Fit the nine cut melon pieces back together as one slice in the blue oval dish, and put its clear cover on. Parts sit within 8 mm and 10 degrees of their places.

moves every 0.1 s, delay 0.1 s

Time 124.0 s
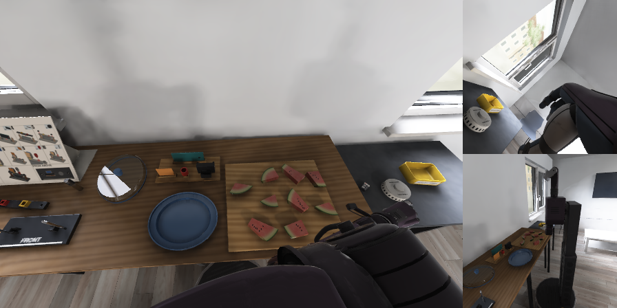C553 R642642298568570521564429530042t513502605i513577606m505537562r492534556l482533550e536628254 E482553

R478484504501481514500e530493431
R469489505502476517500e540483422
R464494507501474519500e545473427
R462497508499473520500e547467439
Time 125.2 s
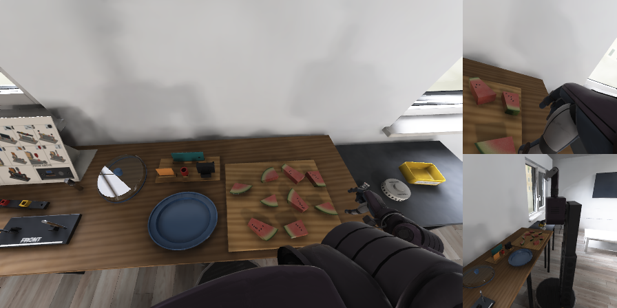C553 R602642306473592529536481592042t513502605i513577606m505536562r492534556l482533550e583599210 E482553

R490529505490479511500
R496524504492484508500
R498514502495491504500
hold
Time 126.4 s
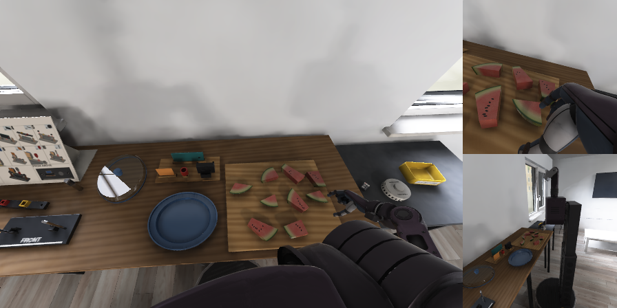C553 R596654309451587502505500600042t513502605i513577606m505537562r492534556l482533550e592599226 E482553

R488498530
R488503527500500499500
R491506519
R495504509
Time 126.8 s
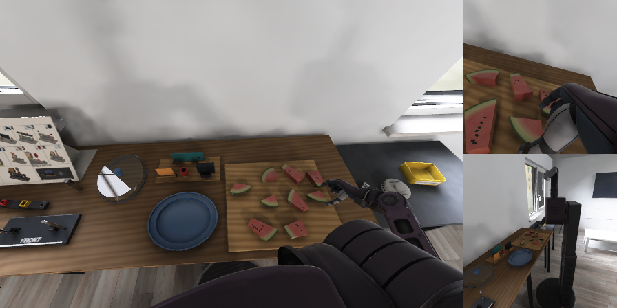C553 R592654318452588502505501600042t513502605i513577606m505537562r492534556l482533550e594600232 E482553

hold
hold
R498512500501500500500
R498523499
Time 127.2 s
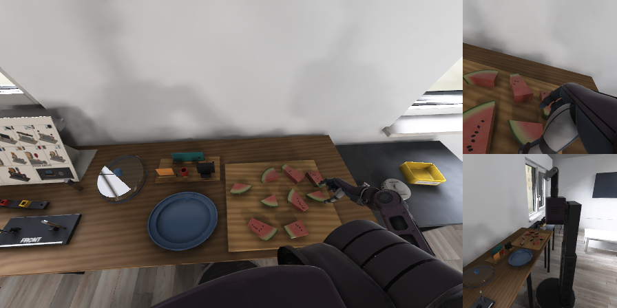C553 R592655320452588502505500600042t513502605i513577606m505536562r492534556l482533550e594601235 E482553

R498524499
R499517500t500505500i500496500
R499511501
R499506500i500496500
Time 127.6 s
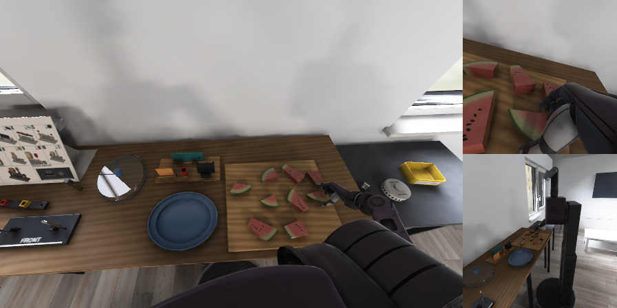C553 R592663320451587503505500600039t513504605i513575606m505537562r492534556l482533550e591605236 E482553

R499502500t500503500i500496500
Rt500501500i500498500
Rt500506500i500493500m500500498r500500498l500500498
Rt500501500i500499500m499500500r500500499l500500499
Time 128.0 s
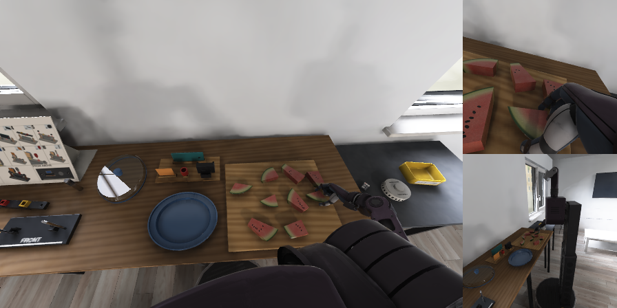C553 R592664320452587503505500600033t513507605i513571606m505537562r492534556l482533550e590606237 E482553

Rt500506500i500494500m500500499
Rt500504500i500495500m500500501r500500501l500500501
hold
hold
Rt500508499i500493499m500500498r500500498l500500499
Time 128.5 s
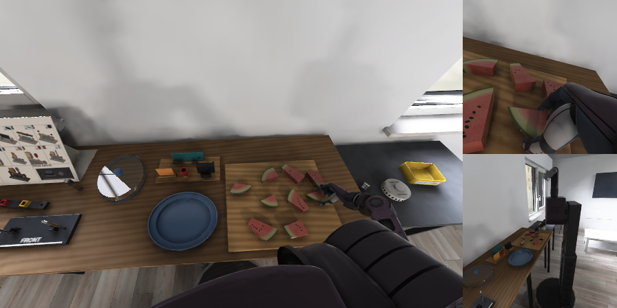C553 R592664320452587503505500600028t513511605i513566606m505536562r492534555l482533550e590606237 E482553

Rt501511498i501490498m500500497l501500498
Rt501510499r500500497
R499498500t500511499i501488498m500500497l501501498
R499495500r500500498l501500498
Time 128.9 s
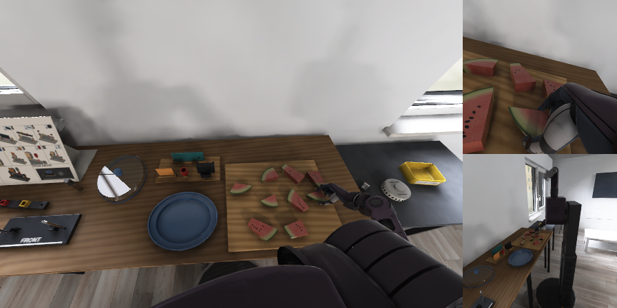C553 R592664320452587503505500600026t513513604i513565605m505537560r492534553l482533548e590606237 E482553

R496485501500498500500m500500497r500500498l500500498
R490470502500496500500r500500498l500500498
R476466505500492500500
R456472508500487500500t501510499m500500498r500500498l500500498
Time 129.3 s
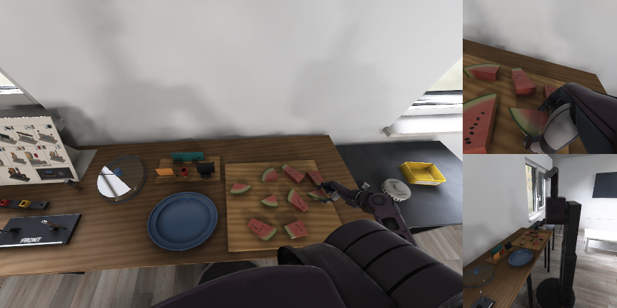C553 R590658320452587502503500600025t512513604i512565605m505537556r492534551l482533546e592603235 E482553

R441484508500484500500
R434492507500483500500
R433497504500483500500m500501498r500501499l500501499
R433499501500483501500
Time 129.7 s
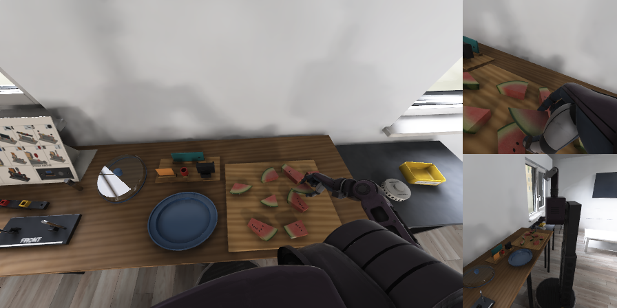C553 R569650322453588492482500598025t512513604i512565605m505537555r492534549l482533544e594602238 E482553

R433500497500482501500
R434500495500483500500
R433500491500483500500r499501499l500501499
R433500488500483500500
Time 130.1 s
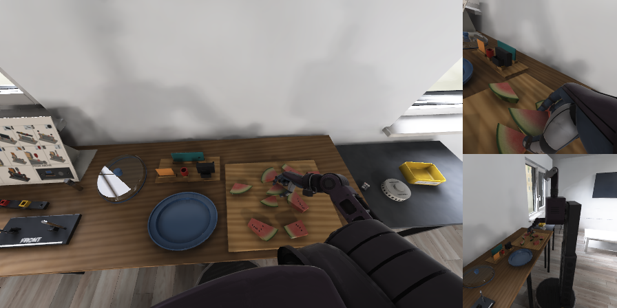C553 R543650321456588481459500591025t512513604i512565605m505538553r492534548l482534543e591606246 E482553

R435499485500483501500
R435499482500482500500
R436500479500482500500t500511498i501489498r500501499
R438500477500483500500
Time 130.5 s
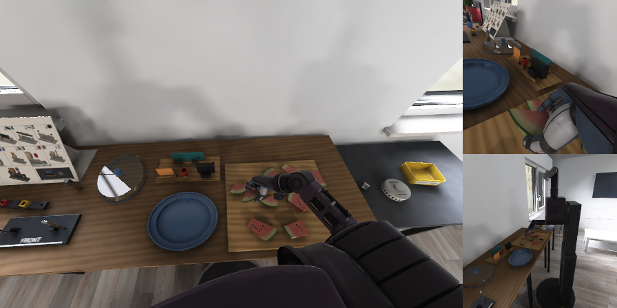C553 R516650315462588470438500578025t513513604i512564605m505538553r491535547l482535543e584612254 E482553

R439500474499483501500e466519514
R440499472500483501500e463519512
R442501469500483500500
R442504467500483500500e465512514
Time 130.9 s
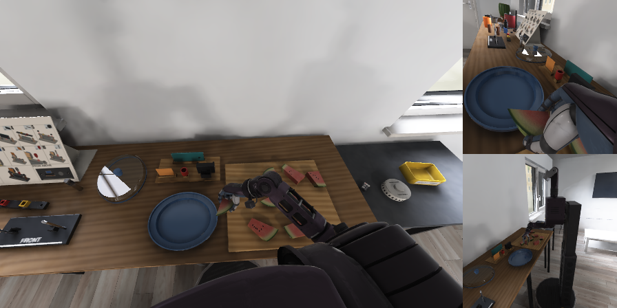C553 R492650304470587462421500561024t512514604i512564605m505538553r491536547l482535543e571620260 E482553

R452508471500485500500e473506515
R465514477500488500500e479504511
R479514486500492500500
R491508494
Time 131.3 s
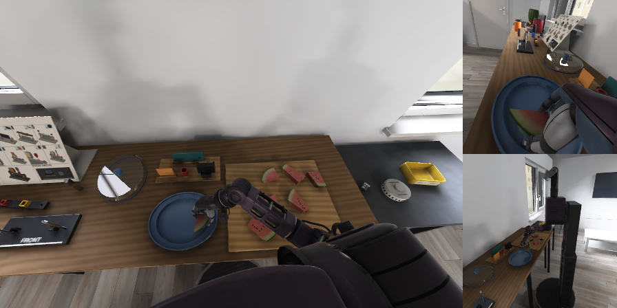C553 R473654292480588456410500543024t512514604i512564605m505538553r491536547l482535543e559623266 E482553

hold
hold
hold
hold
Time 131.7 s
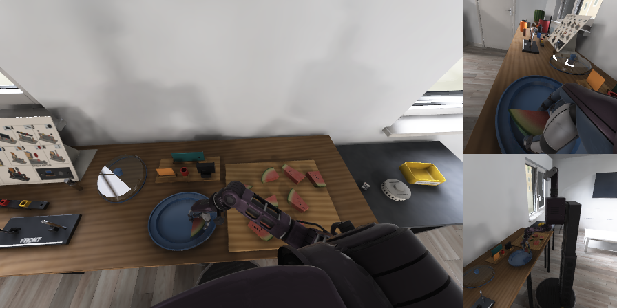C553 R471656290481588456408500540024t512514604i512564605m505538553r491536547l482535543e557624266 E482553

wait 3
R500506498500503503500
R501513497500505505500
R501516496501507506500
R500515497501506506500
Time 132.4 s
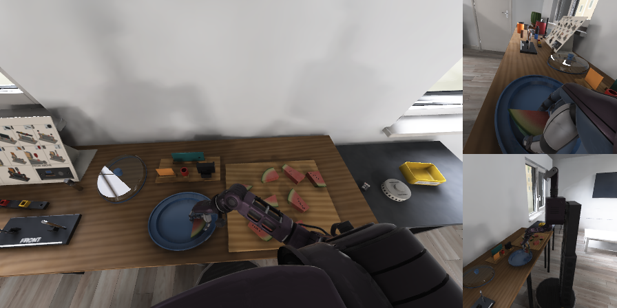C553 R471658290476587456410497543024t512514604i512564605m505538553r491536547l482535543e558624263 E482553

R499513498501504504500
R499511499
R499509500
R499508500500500500500t500508499i501492499
